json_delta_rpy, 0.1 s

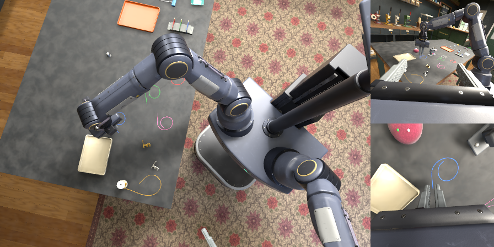R 463 -449 43, 0 -1 -100, -100 4 0, 9. L 509 22 235, -24 -97 -7, -96 23 13, 110. Camera 374 -132 960, -14 -14 -98, -72 69 1

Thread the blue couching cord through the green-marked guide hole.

{"right": {"position": {"x": 0.6, "y": -2.5, "z": -7.6}}, "left": {"position": {"x": 0.0, "y": -0.4, "z": 0.0}}}
